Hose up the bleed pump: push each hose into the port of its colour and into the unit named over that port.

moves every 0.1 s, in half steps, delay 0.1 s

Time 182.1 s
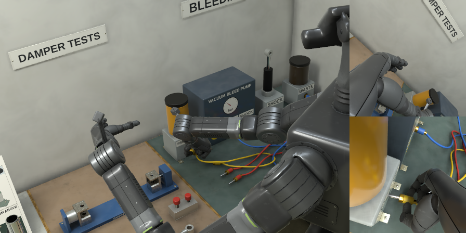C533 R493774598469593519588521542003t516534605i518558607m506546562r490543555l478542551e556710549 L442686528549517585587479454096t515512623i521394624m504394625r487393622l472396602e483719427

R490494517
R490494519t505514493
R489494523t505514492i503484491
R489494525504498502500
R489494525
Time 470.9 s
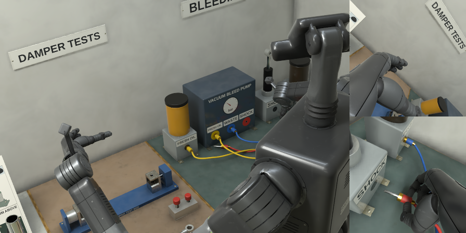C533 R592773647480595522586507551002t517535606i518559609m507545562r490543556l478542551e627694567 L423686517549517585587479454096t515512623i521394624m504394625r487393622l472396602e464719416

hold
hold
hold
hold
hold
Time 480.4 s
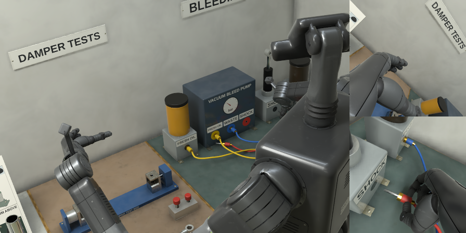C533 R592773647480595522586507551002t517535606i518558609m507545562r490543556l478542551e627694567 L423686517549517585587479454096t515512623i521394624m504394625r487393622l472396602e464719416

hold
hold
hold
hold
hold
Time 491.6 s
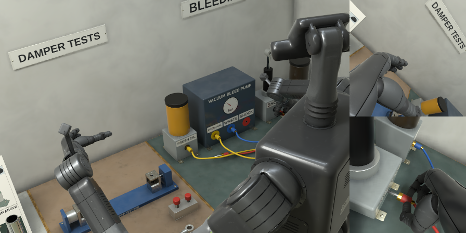C533 R588772653480596520586508550002t517535606i518559609m507545562r490543556l478542551e618698569 L423686517549517585587479454096t515512623i521394624m504394625r487393622l472396602e464719416

R493494509502506500500
R493494511502506500500
R492494513
R490494515
R490496513
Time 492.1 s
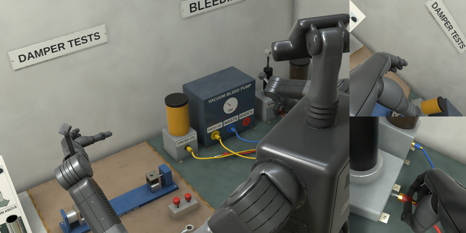C533 R587772655481596521588507546001t516536606i518559609m507545562r490543556l478542551e614700570 L423686517549517585587479454096t515512623i521394624m504394625r487393622l472396602e464719416

R491494511
R488492513
R488494517
R486494518
R483494520
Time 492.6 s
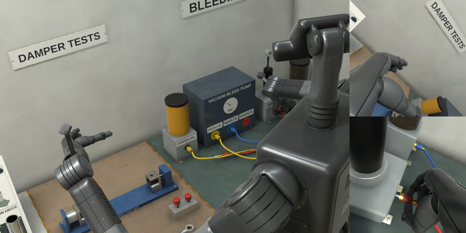C533 R586772656481596521589507546001t515536606i518560609m507545562r490543556l478542551e612700570 L424685517549517585587479454096t515512623i521394624m504394625r487393622l472396602e464719416

R481492522
R479494524504498502500
R481494522
hold
hold
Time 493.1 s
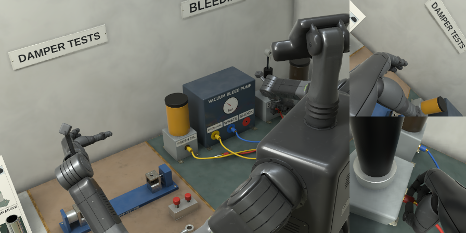C533 R584773658481596522589507546001t513537605i518560609m507545562r490543556l478542551e608701571 L424685517549517585587479454096t515512623i521394624m504394625r487393622l472396602e464719416

hold
hold
R489492511
R491492505
R494492499
R497492496
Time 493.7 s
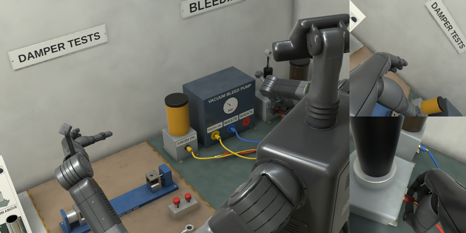C533 R584773658481596522589507546001t513537605i518560609m507545562r490543556l478542551e608701571 L424685517549517585587479454096t515512623i521394624m504394625r487393622l472396602e464719416

R499492492
hold
R497492494500500500500
hold
hold
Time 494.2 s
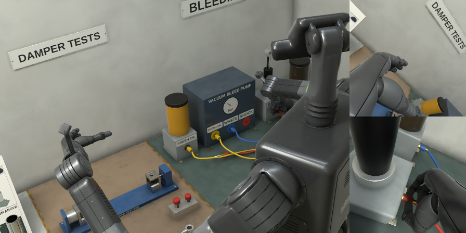C533 R584773658481596522588507546001t515537605i518560609m507545562r490543556l478542551e611701570 L423686518549518585587479455096t515512623i521394624m504394625r487393622l472396602e464719416

R499492494t506525482i506472479
Rt503512493i503486492
R499490492t500499500i500499500
R499490494i498501500
R498486496t498498500i496501499
R501480492t499498500i499501499
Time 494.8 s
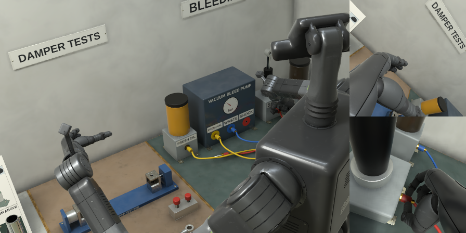C533 R585771657481596522589507546003t515535606i518563610m507545562r490543556l478542551e612700570 L423686517549517585587479455096t515512623i521394624m504394625r487393622l472396602e464719416

R511462477500496500500t499496500i499503499
R521448460502492500500t501495500i499503498m500499505r500498504l500498504
R525446441502474498500t502496500i499502498m500498507l500499503
R513458425502458498500i500500499m500498508r500498507l501498506
R491474424502446500500i500499500m500500506r500500504l500500503
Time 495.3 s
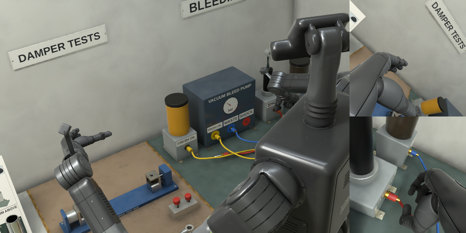C533 R588762647478595521581505559009t516530606i517566607m507543569r490541560l478540555e630689568 L423686517549517585587479454096t515512623i521394624m504394625r487393622l472396602e464719416

R470486432502442500500m499501505r500500504l500500503
R459494443502440500500l500500502
R456496448502442500500t501500501r500500502
R458496451502444500500m500500501r500500502
R459496453502442502500l501500501
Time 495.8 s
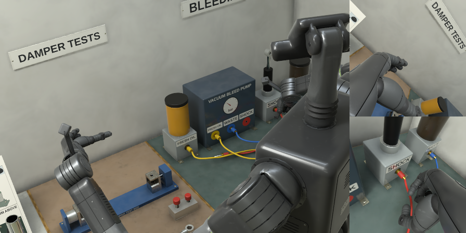C533 R579760633471595511545504589010t517530606i517565608m506544574r490541565l478540558e639675566 L423686517549517585587479454096t515512623i521394624m504394625r487393622l472396602e464719416

R461496453504442502500r500499501
R461494453504442502500l500499501
R460496451504444502500
R458498451502444502500
R456504444502442502500
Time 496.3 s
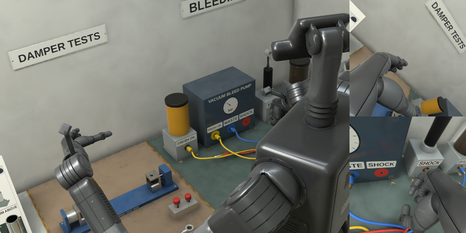C533 R569760622467594498498502600009t518530607i517565608m506543574r490540566l478539560e640668566 L423686517549517585587479454096t515512623i521394624m504394625r487393622l472396602e464719416

R457510440502444502500
R459522437502450504500
R465528441502460504500
R477522455502476502500
R487512472
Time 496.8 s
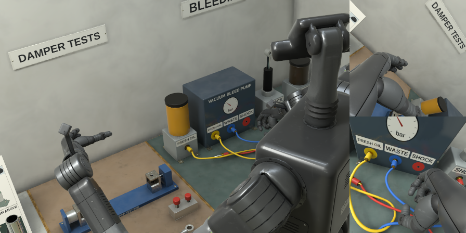C533 R560765608468594487462500592009t518530607i517565608m506543574r490540566l478539560e640671566 L423686517549517585587479454096t515512623i521394624m504394625r487393622l472396602e464719416

hold
R497500496
hold
hold
hold
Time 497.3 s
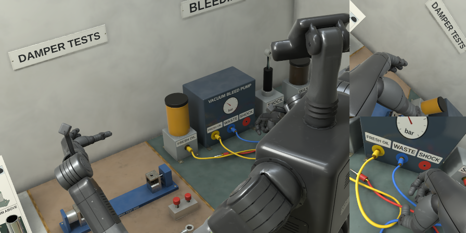C533 R559766607468594487461500592009t518530607i517565608m506543574r490540566l478539560e640672566 L423686517549517585587479454096t515512623i521394624m504394625r487393622l472396602e464719416

hold
R500500498
R502506500498498502500
R506520503498496504500
R509532505497496506500
R511540505497494508500
R511544505495494509500
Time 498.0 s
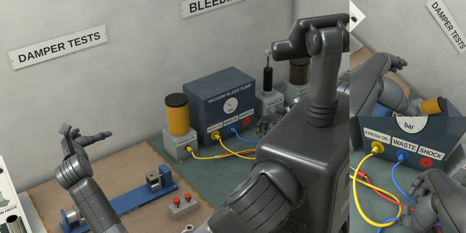C533 R561772608465592484459500591009t518530607i517565608m506543574r490540566l478539560e640677565 L423686517549517585587479454096t515512623i521394624m504394625r487393622l472396602e464719416

R509544505497494508500
R504542502
R502536500500500502500
R500528500
R502518500500500500500
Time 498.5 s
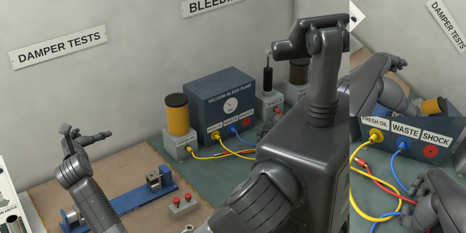C533 R562781609462591481457500590009t518530607i517565608m506543574r490540566l478539560e639684564 L423686517549517585587479454096t515512623i521394624m504394625r487393622l472396602e464719416

hold
R502504498t499499500
hold
hold
hold
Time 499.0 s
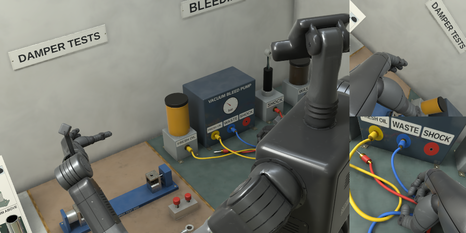C533 R562782609462591481456500590010t518529606i518565607m506543574r490540566l478539560e638686564 L423686517549517585587479454096t515512623i521394624m504394625r487393622l472396602e464719416

hold
hold
Rt498500500i500499501
hold
hold
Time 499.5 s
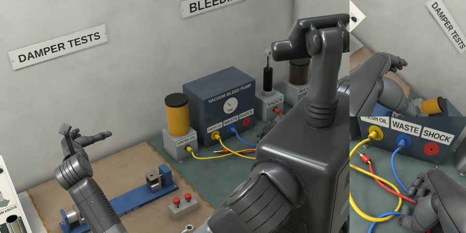C533 R562782609462591481456500590010t518529606i518564608m506543574r490540566l478539560e638686564 L423686517549517585587479454096t515512623i521394624m504394625r487393622l472396602e464719416

hold
Rt498501500
hold
hold
Ri499500501
